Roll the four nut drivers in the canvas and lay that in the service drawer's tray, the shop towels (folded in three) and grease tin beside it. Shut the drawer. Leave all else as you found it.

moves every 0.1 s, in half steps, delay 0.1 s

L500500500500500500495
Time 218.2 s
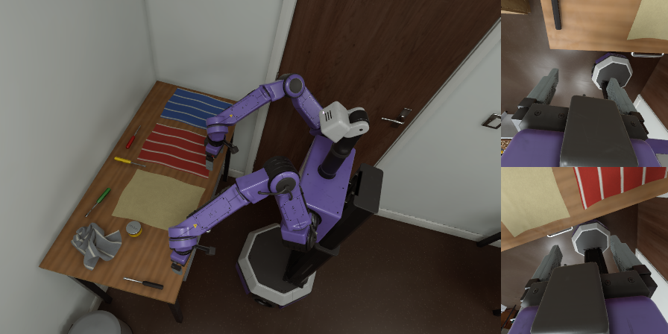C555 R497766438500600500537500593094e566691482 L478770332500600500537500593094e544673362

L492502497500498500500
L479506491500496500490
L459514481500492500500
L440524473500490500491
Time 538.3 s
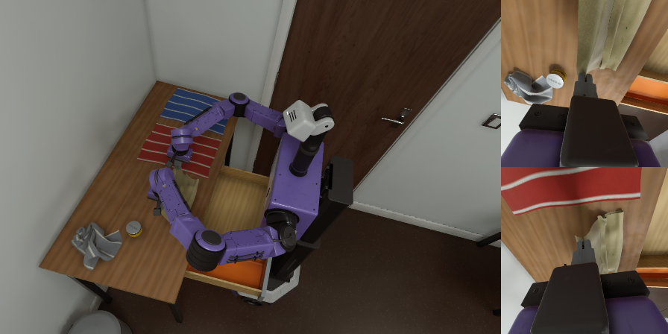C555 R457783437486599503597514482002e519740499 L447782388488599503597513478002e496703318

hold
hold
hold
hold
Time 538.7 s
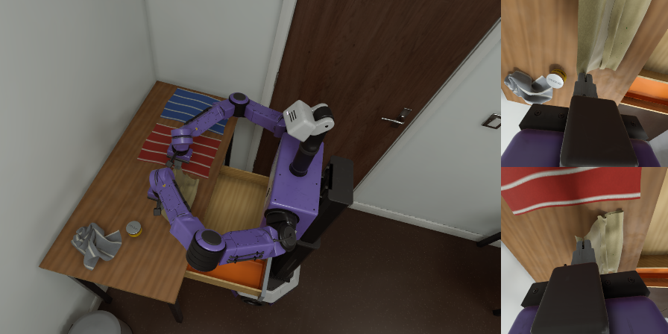C555 R457783437486599503597514482002e519740499 L447782388488599503597513478002e496703318

hold
hold
hold
hold
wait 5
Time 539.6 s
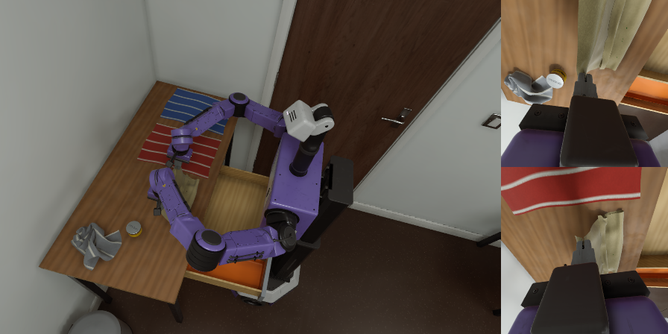C555 R457783437486599503597514482002e519740499 L447782388488599503597513478002e496703318

hold
hold
hold
hold
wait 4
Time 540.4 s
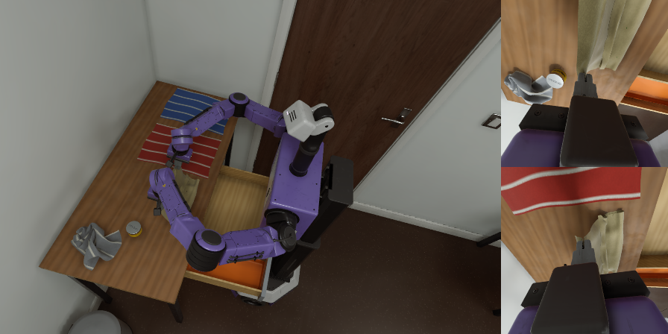C555 R457783437486599503597514482002e519740499 L447782388488599503597513478002e496703318

hold
hold
hold
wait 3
R500498500
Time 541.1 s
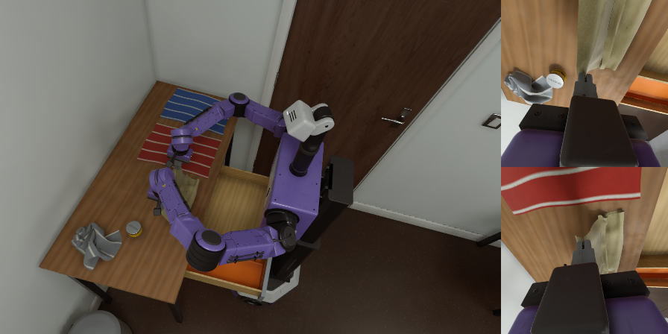C555 R457783437486599503597514482002e519740499 L447782388488599503597513478002e496703318

R499496502 L497496500
R496494502 L497494500
R495490503 L493490502500498503500
R493488502 L493488502
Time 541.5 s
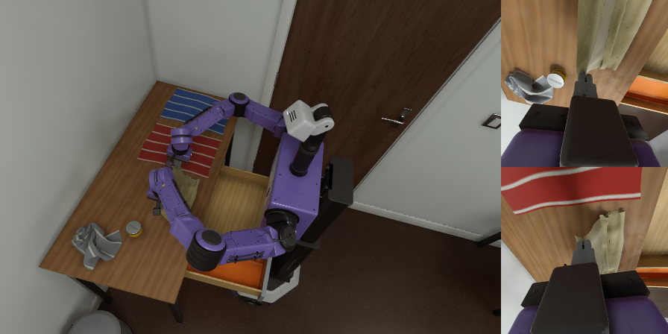C555 R456782437486599503597514482002e519739499 L446782388488599503597513478002e496703318

R493486502 L492486504
R492486504 L492486504
R492484504 L490486503
R492484504 L490486503
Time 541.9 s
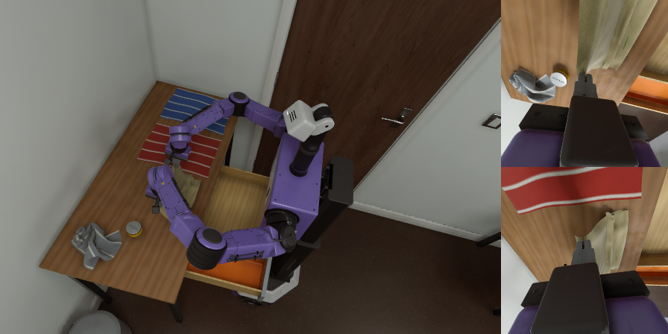C555 R455780438486599503597514482002e518738498 L445779388486599503597514479002e496702319

R492484504 L490484503
R492486504 L492484504
R493488502 L495488503
R493492502 L495490503
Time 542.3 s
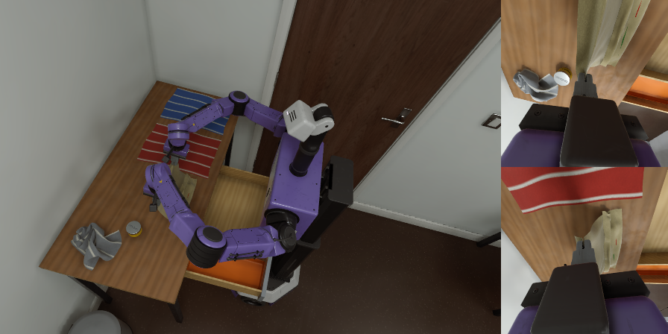C555 R453777439486599503597514482002e518736497 L443777389486599503597514479002e496701320

R496494502
hold
R500498500500500503500
hold
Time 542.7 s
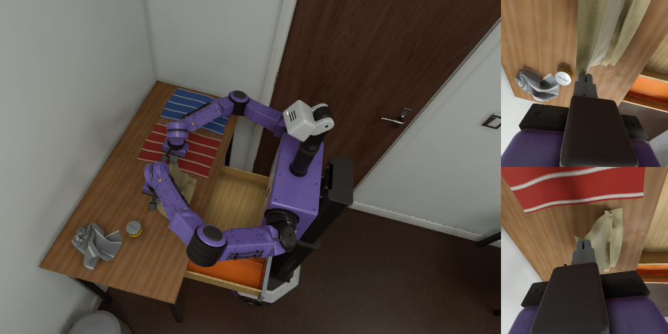C555 R453776439486599503597514482002e518735497 L443776389487599503597514479002e496701320

hold
R500500500500500500500
L500500500502500501500
hold
hold
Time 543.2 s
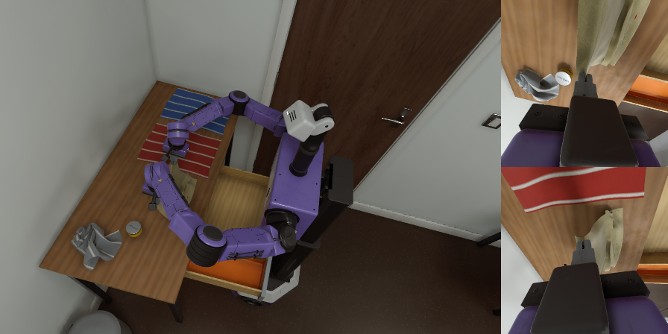C555 R453776439485599503597515482002e518735497 L443776389486599503597514479002e496701320

hold
R504498501 L503498500
R507496501 L506496499499500502500
R513494500 L512494497
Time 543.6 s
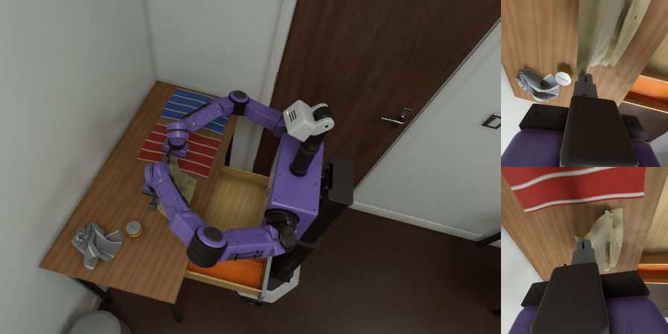C555 R453776439486599503597515482002e518735497 L443776389486599503597514479002e496701320

R517492498 L515492497500500503500
R520492498500502503500 L520492498
R521492496 L521492496502502504500
R522492497 L521494496
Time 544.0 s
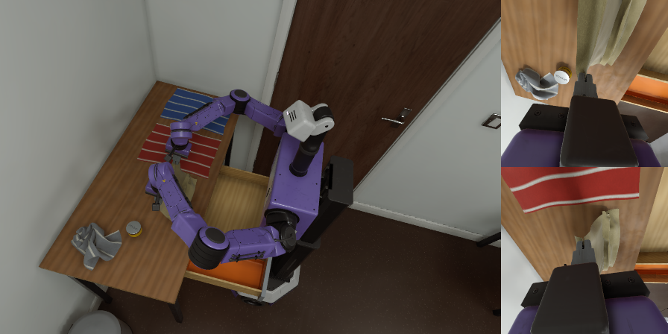C555 R456775438484599503597516481002e519735499 L446775389485599504596516479002e497700318

R522494497502502501500 L521494496500500503500
R521494499 L521496496500500503500e508500486
R520496498500502503500 L521496496500500503500
R521496496 L520496498500500503500
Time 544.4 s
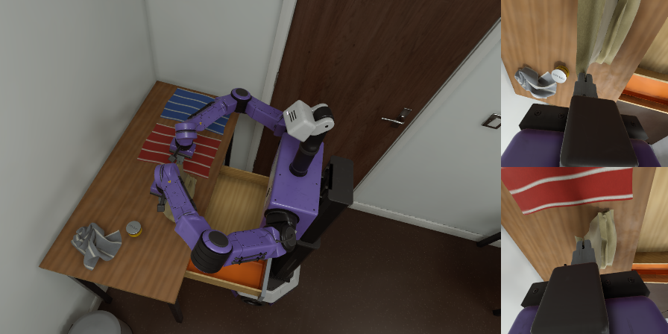C555 R460774438484599504597517480002e520734500 L449774388482598504596518478002e499699316

R522496497500502503500 L520496498500500503500
R522496497 L522496497500500503500
R522496497500502503500 L521496496
R522498497500500503500 L521498496500500503500
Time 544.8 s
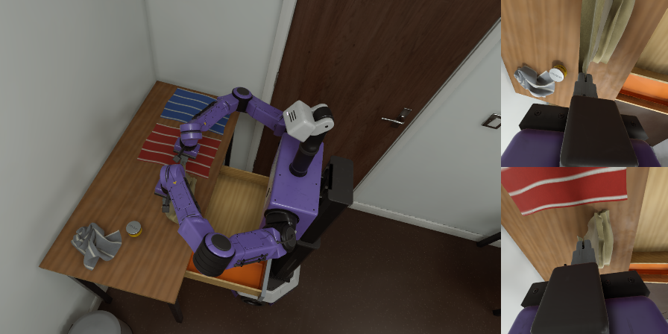C555 R464773437482598504596519479002e521735502 L453773388481598505596520478002e501698314

R521500496500500503500 L521500496
R517500498 L517498498500500503500
R511500499502502501500 L511498499
hold
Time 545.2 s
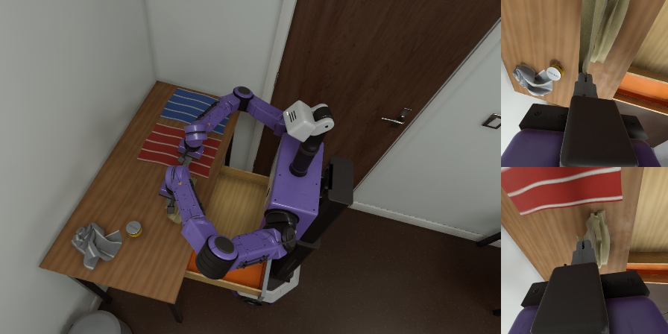C555 R467773437480598504596520479002e522735504 L457773387479598505595521478002e503697312

R503500500 L503500500
hold
hold
hold
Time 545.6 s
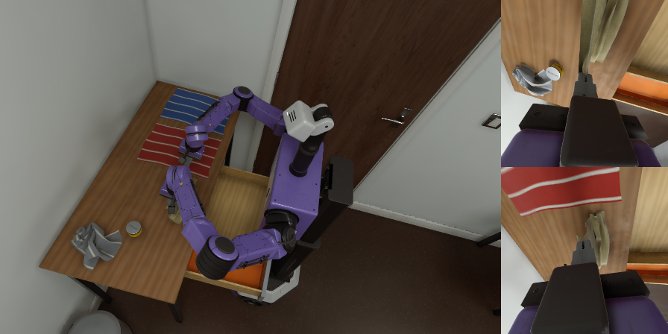C555 R468773437480598505596520479002e522735504 L457773387479598505595521478002e503697311

R503498500 L503500500
R508500499499500502500 L507500498
R515502497 L515502497
R524504496500500503500 L524502496500500503500
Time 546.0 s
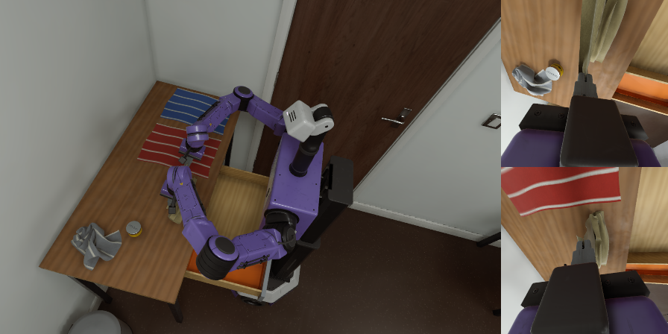C555 R468773437480598505595521479002e522735504 L458773387479598505595521478002e504697311

R531504493500500503500 L532506495
R536508493500500503500e507514511 L537508491500500503500e511500483
R539510492500500503500 L539512492e509502482
R539514492500500503500 L539512492500500503500e509502482
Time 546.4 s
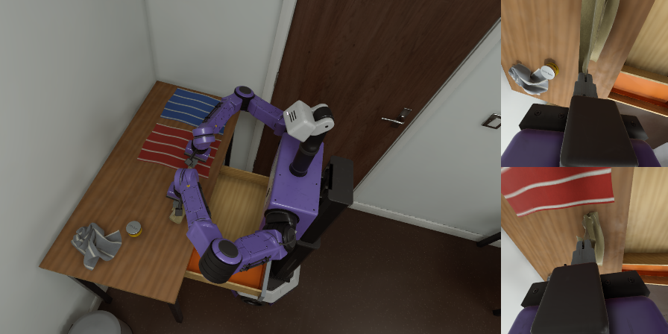C555 R474774435478597505595523479002e523736506 L464774386478597505595523478002e505696309

R539514492502500504500 L538516494500500503500
R538518494 L538518494
R538522494500500503500 L536520493500500503500
R535524494500500503500 L536524493
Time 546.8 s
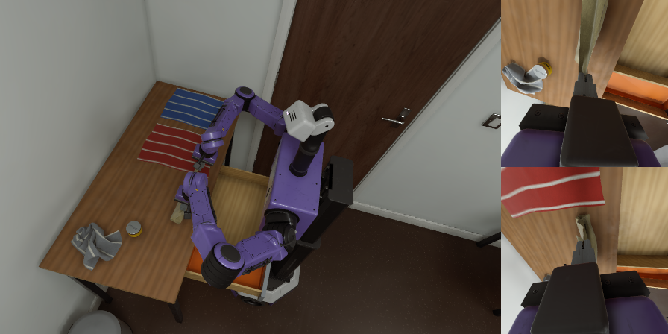C555 R481777434476597505595525479002e525738508 L470777385476597505594525478002e507696306

R533526493 L533528493500500503500
R533530493500500503500 L533530493500500503500
R531532493 L529532495
R527534495500500503500 L529532495500500503500
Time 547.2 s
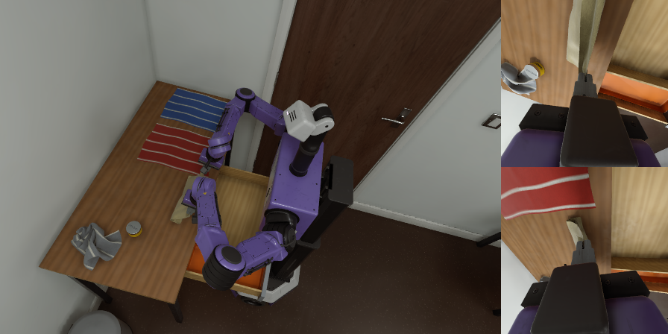C555 R487782433474596505594527479002e526741509 L476782383474596506594527479002e508696305

R524534496500500503500 L525534497
R524536496500500503500 L524536496502500504500e493510499
R524538496500500503500 L521538496e489514501
R521538496502500504500 L521538496502500504500e488512503
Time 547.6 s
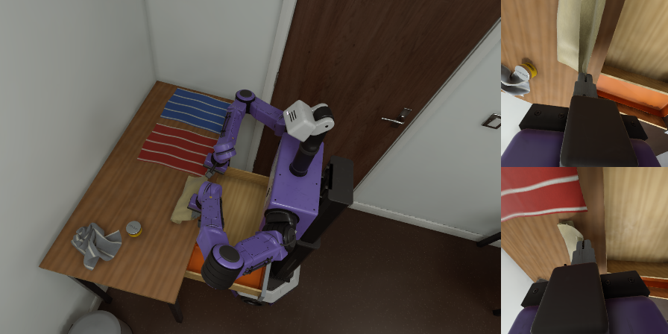C555 R491788432472596506594528479002e527744510 L481789383472596506594528479002e507697306

R517540498 L518540496e484510510
R512540497502500504500 L514540498502500504500e485510513
R508542499501500506500 L508542499501500506500e480512515
R503542500 L502542501501500506500e478516516
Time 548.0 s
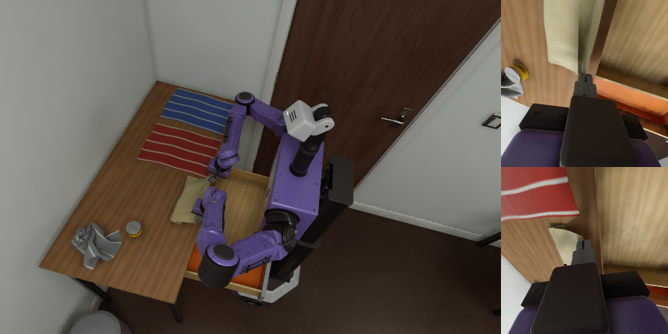C555 R494796431470595507593530479002e528747510 L484796382470595507593530479002e504699307

R499544502501500506500 L499542502502500507500
R496544502501500508500 L496542502502500507500
R493542502503500510500 L493540502503500510500
R490536503501500508500e507524501 L490538503501500508500
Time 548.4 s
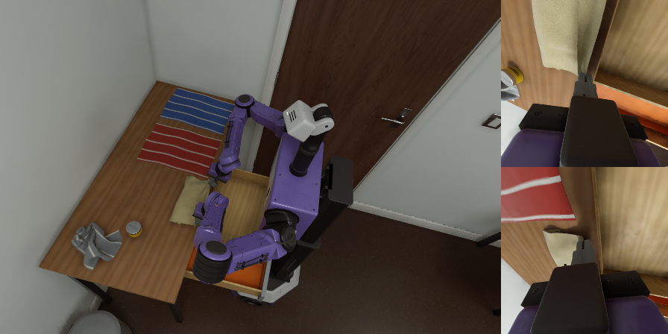C555 R494804432466594507592535479002e528751510 L484804382467594508592534479002e500702310

R485530503502500507500 L486532502502500507500
R483526505501500506500 L483524502501500506500
R485518503 L485516503502500504500
R490510503500500503500 L490510503
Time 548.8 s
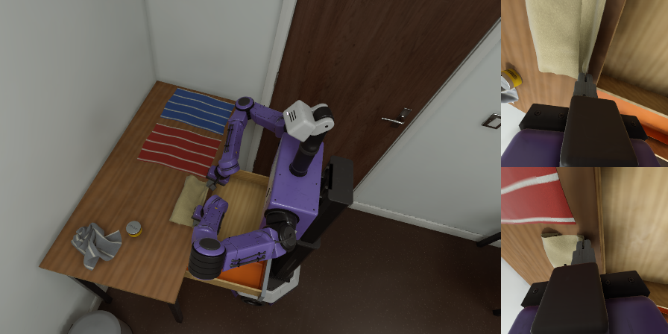C555 R491810432463592508590538480002e529755510 L481810383463592508590538480002e497705313

hold
L497502500
hold
L500500500
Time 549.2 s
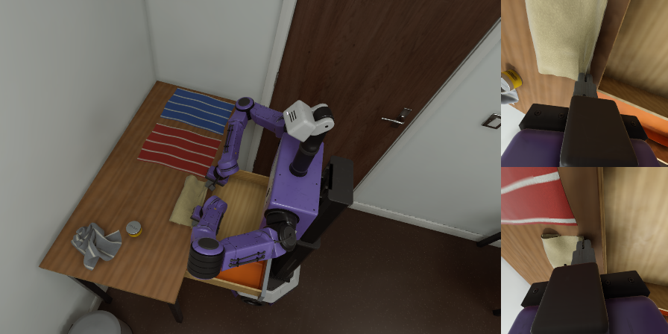C555 R491810432462592508590539480002e530755510 L480811383462592509590539480002e496706314

hold
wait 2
R500500500500500500510 L500498500499500502510
R501498498500500500513 L503498500499500502513
R504496498 L506496499
